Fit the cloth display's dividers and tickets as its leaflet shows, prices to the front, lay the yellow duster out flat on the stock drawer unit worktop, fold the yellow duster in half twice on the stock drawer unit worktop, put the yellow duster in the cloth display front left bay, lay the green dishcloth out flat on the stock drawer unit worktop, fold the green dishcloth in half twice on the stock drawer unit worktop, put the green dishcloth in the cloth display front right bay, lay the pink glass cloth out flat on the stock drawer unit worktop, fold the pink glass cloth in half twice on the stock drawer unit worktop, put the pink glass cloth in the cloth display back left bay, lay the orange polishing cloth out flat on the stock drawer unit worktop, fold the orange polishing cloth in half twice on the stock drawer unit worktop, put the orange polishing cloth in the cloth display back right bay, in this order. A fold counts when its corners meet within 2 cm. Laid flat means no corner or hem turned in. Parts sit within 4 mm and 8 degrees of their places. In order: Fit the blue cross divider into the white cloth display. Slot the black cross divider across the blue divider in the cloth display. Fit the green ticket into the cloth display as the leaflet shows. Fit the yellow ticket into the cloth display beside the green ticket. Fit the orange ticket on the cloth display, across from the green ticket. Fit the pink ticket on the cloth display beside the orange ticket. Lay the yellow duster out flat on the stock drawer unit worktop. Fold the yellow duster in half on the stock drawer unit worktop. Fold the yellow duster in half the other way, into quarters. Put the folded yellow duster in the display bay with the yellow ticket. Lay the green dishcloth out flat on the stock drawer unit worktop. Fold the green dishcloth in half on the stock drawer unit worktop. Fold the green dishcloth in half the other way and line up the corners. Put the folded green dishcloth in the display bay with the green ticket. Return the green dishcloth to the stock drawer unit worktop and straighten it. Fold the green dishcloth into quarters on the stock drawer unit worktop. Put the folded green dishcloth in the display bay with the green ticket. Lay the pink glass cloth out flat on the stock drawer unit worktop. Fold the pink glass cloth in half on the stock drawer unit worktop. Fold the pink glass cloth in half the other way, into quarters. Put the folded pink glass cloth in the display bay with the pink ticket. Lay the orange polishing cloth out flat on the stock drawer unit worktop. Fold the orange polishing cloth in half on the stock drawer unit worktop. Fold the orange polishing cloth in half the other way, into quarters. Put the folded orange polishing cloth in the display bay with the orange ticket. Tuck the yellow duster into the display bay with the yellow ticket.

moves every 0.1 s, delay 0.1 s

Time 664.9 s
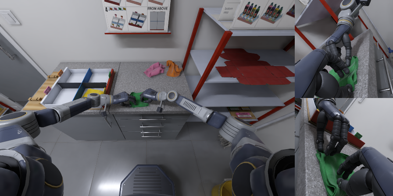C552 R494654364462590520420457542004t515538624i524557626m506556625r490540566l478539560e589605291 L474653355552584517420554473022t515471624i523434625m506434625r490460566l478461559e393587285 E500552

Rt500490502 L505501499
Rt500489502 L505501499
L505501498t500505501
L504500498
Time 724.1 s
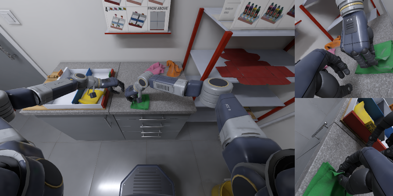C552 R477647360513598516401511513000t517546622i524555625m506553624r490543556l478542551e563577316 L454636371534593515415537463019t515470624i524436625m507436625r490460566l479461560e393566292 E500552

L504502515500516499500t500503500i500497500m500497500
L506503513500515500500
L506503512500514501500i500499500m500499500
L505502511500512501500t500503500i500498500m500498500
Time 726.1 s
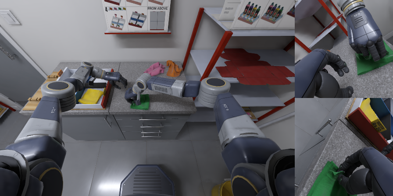C552 R477651358520596517402518513000t517546622i524555625m506553624r490543556l478542551e560576316 L456638381538593502408538493029t515475624i524431625m507431625r490460566l479461560e421577310 E500552

R497503497
R498501497500500498500
hold
R500500499
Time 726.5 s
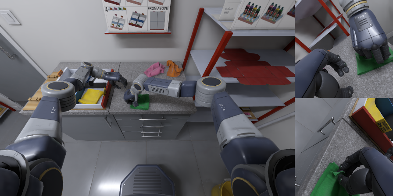C552 R476652358523596518403521513000t517546622i524555625m506553624r490543556l478542551e558576316 L456638381538593502408538493029t515475624i524431625m507431625r490460566l479461560e422577310 E500552

hold
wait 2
Rt500508497i498493498m500496498r500499502l500499501
Rt499498500i499499499m500502500r500499504l501498505
Rt498490502i500502500m500505501r500497507l500499506
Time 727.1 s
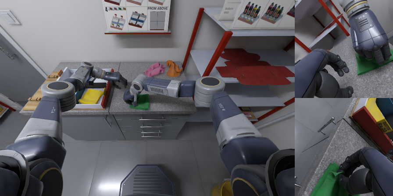C552 R476652358523596518403521513000t517546622i523556625m506553624r490542557l478541551e557576316 L456638381538593502408538493029t515475624i524431625m507431625r490460566l479461560e422577310 E500552

R502499499t498489503i500503501m500506502r500498507l501498507
Rt499490503i501503501m500505502r500499505
Rt500492501i500505500m501508501r500500502
Rt500496500m501508501r500500502l500500501
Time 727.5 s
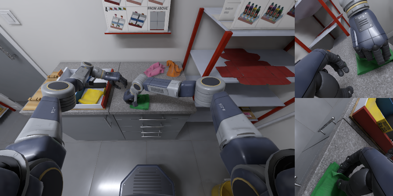C552 R476652358524596518403521513009t515534625i524559626m506558625r490540565l479539559e557576316 L456638381538593502408538493029t515475624i524431625m507431625r490460566l479461560e422577310 E500552

R501498499
R501496498t500497499i500504500m500507500
R501495498t500497500e500495501
R502494499m499500500
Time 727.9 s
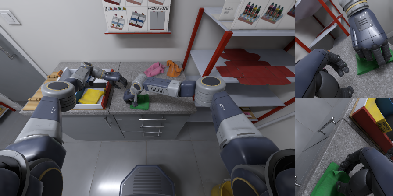C552 R476651358524596518403521513020t515530624i523564625m507568625r490540566l479539560e558575316 L456638381538593502408538493029t515475624i524431625m507431625r490460566l479461560e422577310 E500552

R501491499
R502488498m500497500
R502486498
R502490499m500499500
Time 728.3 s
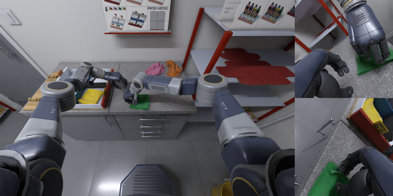C552 R477647358524596518403521513022t515528625i524565625m506566626r490540566l479539560e559572317 L456638381538593502408538493029t515475624i524431625m507431625r490460566l479461560e421577310 E500552

hold
hold
hold
R504497499499501503500t500499500i500501500 L500499496501498500500t500501500i500499500m500499500
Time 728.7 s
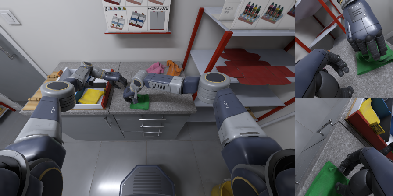C552 R477646358523596518403521513022t515528625i524565625m506566626r490540566l479539560e559572317 L456638381538593502408538493029t515475624i524431625m507431625r490460566l479461560e421577310 E500552

R508493500498503507500t500498500i500502500m500501500 L500498493501494501500t500499500i500501500m499500500
R512489501498505511500 L499496489500490501500t501494499i500503499m500503499
R514488500497507513500m500502500 L498496487500488500500t500496500i500503500m500503500
R516489501497508513500i500501500e530508491 L499497486501487500500t500496500i500504500m500505500
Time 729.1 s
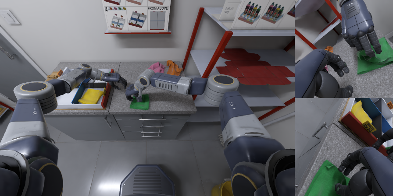C552 R480643358513598514402510518025t515527625i524567625m506566626r490540566l479539560e566573316 L455637378536593507409537483025t515473624i524433625m506432625r490460566l479461560e409572304 E500552

R516491501498509513500t500499500e529508490 L502498486501487500500t500499500i500500501m500501500
R517494501500510512500m500501500e528510488 L506499485500487500500t501493498i500503499m500503499r500500498l500500499e477490481
R517497501501511511500i500501500e527511486 L508500484500487500500t500496500i500505500m500504500r500500501l501500500e481490482
R517498501501512511500e525511485 L509500483500487500500t500499500i500502500m500501500r500500501
